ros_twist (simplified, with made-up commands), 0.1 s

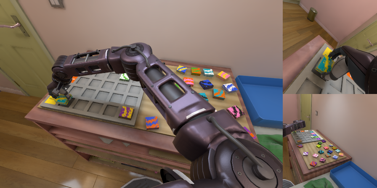R 608 80 940, 0 0 -100, 69 72 0, 47, tips 13 10 104, 20 69 105, 6 69 105, -8 34 48, -18 34 44. Base. Head -31 50. Camera 118 -41 1383, 55 -34 -76, -52 -86 0

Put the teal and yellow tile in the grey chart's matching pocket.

twist: {linear: {x: -0.005, y: -0.010, z: -0.048}, angular: {x: 0.00, y: 0.00, z: 0.00}}
gripper: {position: 0.032}
thumb: {thumb_x: 0.000, thumb_y: 0.000, thumb_z: 0.000}
index: {index_x: 0.000, index_y: 0.000, index_z: 0.000}
middle: {middle_x: 0.000, middle_y: 0.000, middle_z: 0.000}
ring: {ring_x: 0.000, ring_y: 0.000, ring_z: 0.000}
little: {little_x: 0.000, little_y: 0.000, little_z: 0.000}
cmd_vel: {linear: {x: 0.000, y: 0.000}, angular: {z: 0.00}}
head: {pan: 0.00, tilt: 0.00}
